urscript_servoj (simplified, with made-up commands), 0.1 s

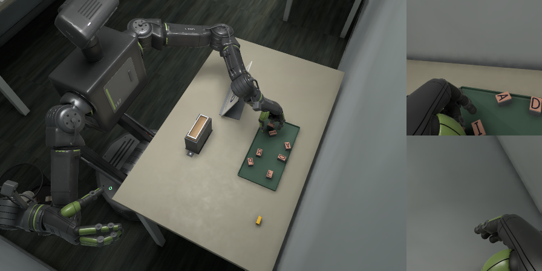R joints 33 49 47 114 -96 92 -116, 390 -414 368, 52 82 -24, 85 -49 17, 96, tips 15 -12 123, 21 106 124, 4 106 125, -13 107 122, -28 104 102. L joints 77 37 -75 93 41 -80 101, 623 171 60, 23 -29 -93, -78 -63 0, 29, tips 15 -16 125, 15 -77 125, 6 -44 74, -10 -40 66, -22 -40 60. Torso joints 279. Base. Camera 715 -511 1079, -26 45 -85, 89 46 -3
right: servoj([0.5768, 0.8486, 0.8211, 1.9890, -1.6792, 1.6069, -2.0247])
right: rq_move(0)
right: set_thumb([0.015, -0.012, 0.123])
right: set_index([0.021, 0.106, 0.124])
right: set_middle([0.004, 0.106, 0.125])
right: set_ring([-0.013, 0.107, 0.122])
right: set_little([-0.028, 0.104, 0.102])
left: servoj([1.3427, 0.6487, -1.3071, 1.6207, 0.7200, -1.4030, 1.7578])
left: rq_move(177)
left: set_thumb([0.015, -0.016, 0.125])
left: set_index([0.015, -0.077, 0.125])
left: set_middle([0.006, -0.044, 0.074])
left: set_ring([-0.010, -0.040, 0.066])
left: set_little([-0.022, -0.040, 0.060])
set_torso([0.279])
set_base([0.000, 0.000, 0.0000])

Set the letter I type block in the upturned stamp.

right: servoj([0.5786, 0.8507, 0.8192, 1.9880, -1.6789, 1.6065, -2.0233])
left: servoj([1.3827, 0.6571, -1.3609, 1.6202, 0.7489, -1.3811, 1.7802])
left: rq_move(176)
left: set_thumb([0.014, -0.016, 0.124])
left: set_index([0.016, -0.078, 0.125])
left: set_ring([-0.010, -0.039, 0.066])
left: set_little([-0.021, -0.040, 0.059])
set_torso([0.278])
set_base([0.000, 0.000, -0.0001])
